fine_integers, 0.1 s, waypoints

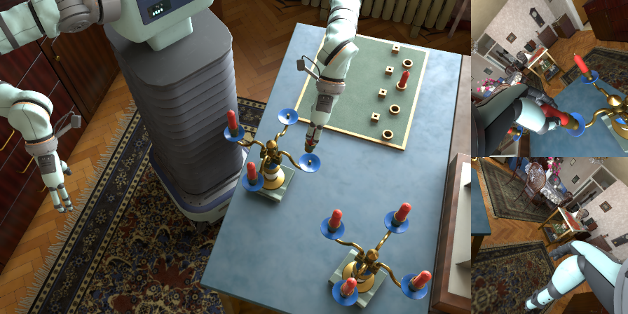R 360 -471 336, 0 0 -100, 90 -43 0, 81, tips 12 -8 104, 17 86 105, 4 87 105. L 568 87 312, 0 -9 -100, -67 74 -6, 12, tips 13 -29 104, 21 -53 105, 6 -53 105. Base. Camera 986 -366 1258, -44 24 -87, 57 82 -6
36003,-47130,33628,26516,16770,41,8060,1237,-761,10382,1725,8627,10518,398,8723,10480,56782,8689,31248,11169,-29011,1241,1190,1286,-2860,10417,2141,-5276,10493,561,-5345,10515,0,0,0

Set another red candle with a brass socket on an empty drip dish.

35904,-47092,33675,26533,16835,177,8060,1238,-810,10383,1730,8700,10475,395,8703,10482,57787,7784,31232,11169,-29136,1339,110,1640,-5636,9121,1725,-3840,9919,501,-3976,9867,-1,6,4
